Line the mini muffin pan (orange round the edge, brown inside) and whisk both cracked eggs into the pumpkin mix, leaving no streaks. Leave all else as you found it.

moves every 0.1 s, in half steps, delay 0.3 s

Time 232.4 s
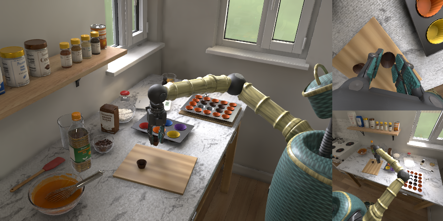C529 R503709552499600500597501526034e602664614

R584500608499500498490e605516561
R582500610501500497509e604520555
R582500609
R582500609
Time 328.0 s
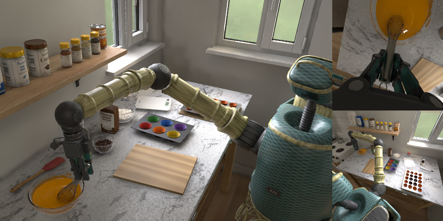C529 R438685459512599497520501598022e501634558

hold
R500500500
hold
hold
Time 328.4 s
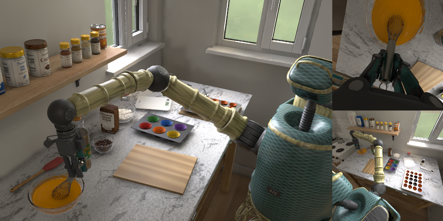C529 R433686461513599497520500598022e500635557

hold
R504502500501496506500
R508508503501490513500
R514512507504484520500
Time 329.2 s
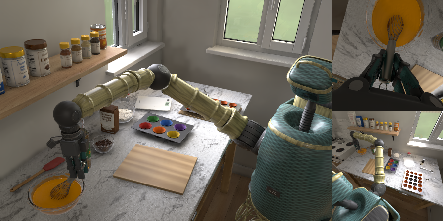C529 R434687462507600498515501599022e501634561

R517528523499474522500e511502561
R516528526497474523500
R512530528497474523500
R513534525495480524500
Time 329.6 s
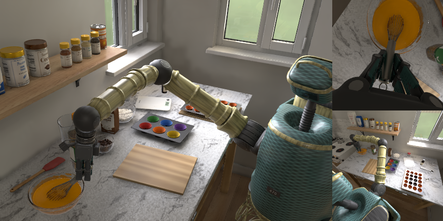C529 R438694466486599499494500600022e504633572

R514536518495484524500
R513530510495492519500
R511520504496498515533
R507510501
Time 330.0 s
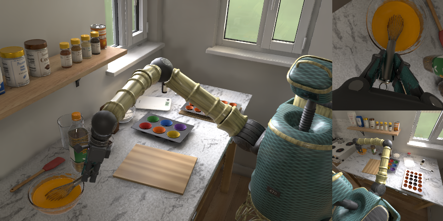C529 R440700471471596493477500597022e505637587

hold
R502500499500500500500
hold
hold
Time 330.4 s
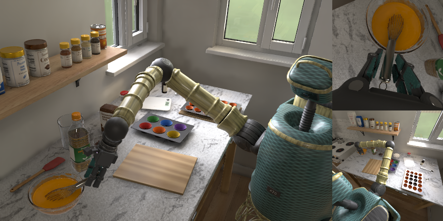C529 R442706473459590488472500596048e506639593

hold
R509480501
R517460504
R527434506
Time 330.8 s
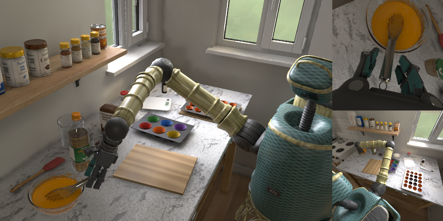C529 R443706473459590488472500596055e506639593

R532420508
R527412506
R519414505
R509430501
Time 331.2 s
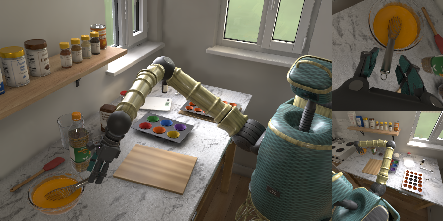C529 R446698474459590488472500596055e508637595

R504452500
R500478500
R500492500
hold
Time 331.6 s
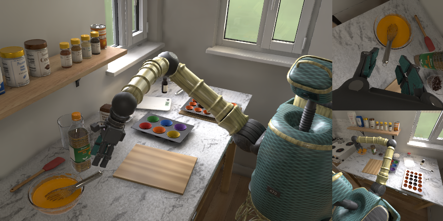C529 R450680475459590488472500596055e512632596

hold
hold
hold
hold
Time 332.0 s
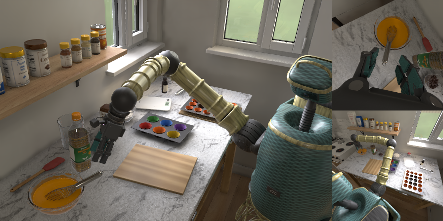C529 R450677475459590488472500596055e513631596

hold
hold
hold
hold
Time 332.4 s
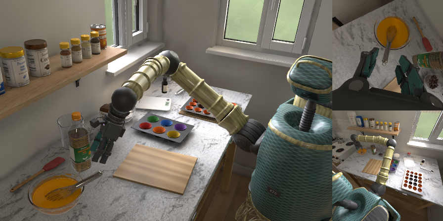C529 R450677475459590488472500596055e513631596

hold
hold
hold
hold
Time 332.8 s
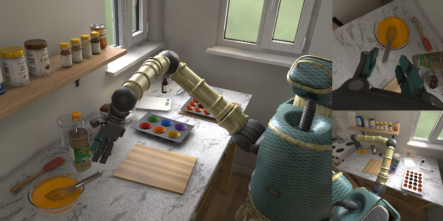C529 R450677475459590488472500596055e513631596

hold
hold
hold
hold
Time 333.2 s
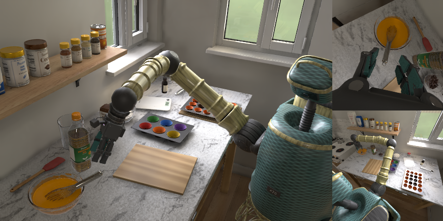C529 R450677475459590488472500596055e513631596

done
